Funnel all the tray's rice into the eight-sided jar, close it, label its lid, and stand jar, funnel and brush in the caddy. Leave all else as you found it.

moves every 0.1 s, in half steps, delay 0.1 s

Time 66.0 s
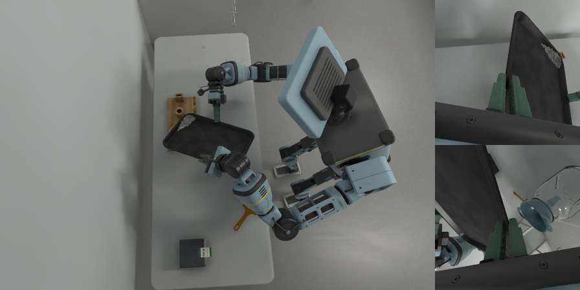C570 R502833400503542410525587542007e559850478 L488806347437569536536485592007e569811282

R477494507510500506500 L479516499510502506500
R477496507510500506500 L481518500510502506500
R478498506510500506500 L481518500510502506500
R478500506510502506500 L482520499510502506500
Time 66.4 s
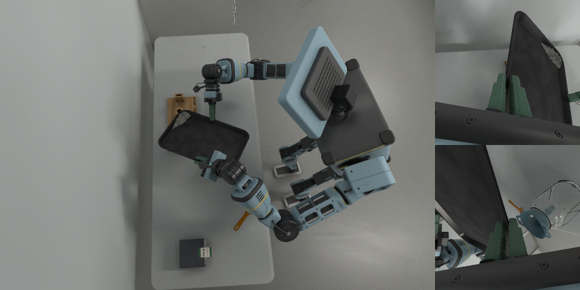C570 R497832402501551414521584550007e554846478 L483810346435563542538479590007e571816282

R479502504510500506500 L481520500510500506500
R477502503509500505500 L479522499511500504500
R477502503508500507500 L479522499510502506500
R479504504509500508500 L481522500510502506500
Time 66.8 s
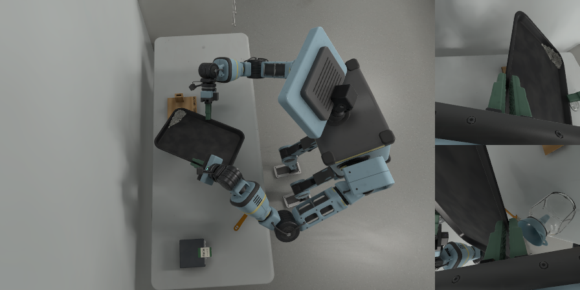C570 R492833403498557418518581556007e551842478 L479814346432556547539473588007e572822282

R480504502510500506500 L481522500510500506500
R480506502509500505500 L481522500509500505500
R480506502508500507500e490494489 L481522500509502505500
R480504502508500507500e490494489 L481522500510502506500
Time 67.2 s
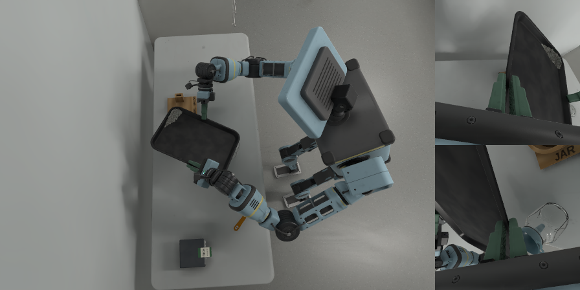C570 R487834404495563423515577562007e548840476 L475819345430550552541468586007e574826284

R482502503508500507500e488492493 L484520500509500505500
R486504501507500504500 L487518502506500506500
R493502500 L492508502
R498500499 L497502501
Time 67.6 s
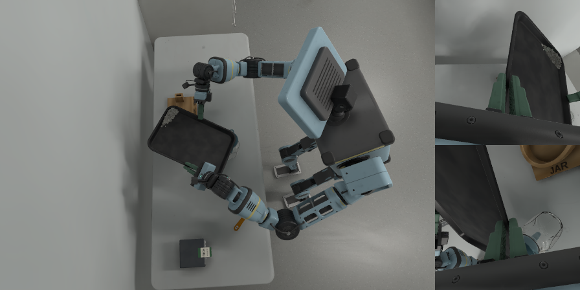C570 R483835404492567427512574566007e546838475 L471823345429544555543465583007e575829285

L502498501500500500500
L502500501
hold
hold
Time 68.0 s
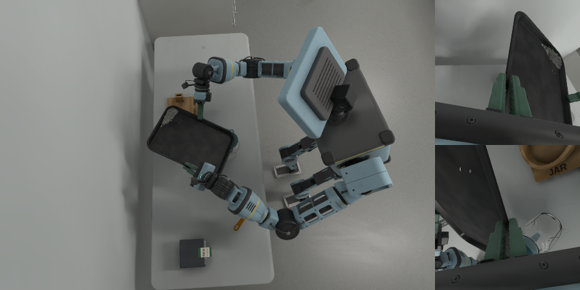C570 R483835404492567427512574566007e546838475 L471823345429544555543465583007e575829285

hold
hold
hold
hold
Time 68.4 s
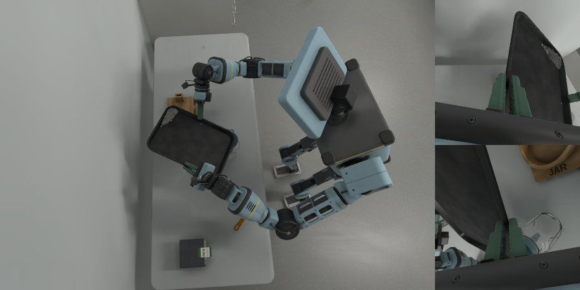C570 R483835404492567427512574566007e546838475 L471823345429544555543465583007e575829285

hold
hold
hold
hold
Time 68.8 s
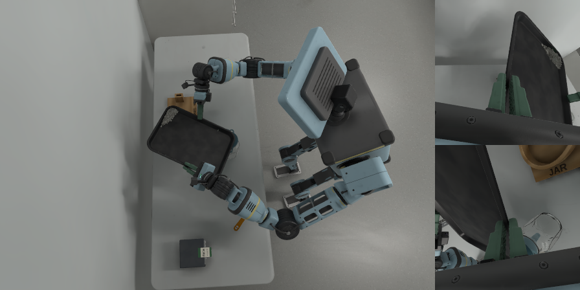C570 R483835404492567427512574566007e546838475 L471823345429544555542465583007e575829285

hold
hold
hold
hold
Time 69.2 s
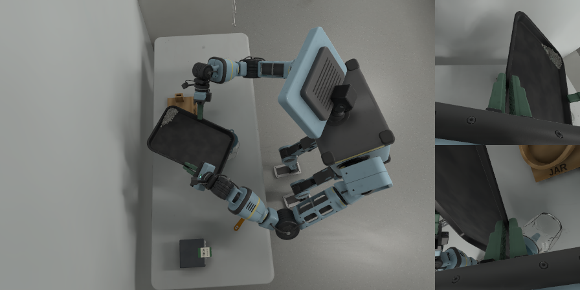C570 R483835404492567427512574566007e546838475 L471823345429544555542465583007e575829285

hold
hold
hold
hold
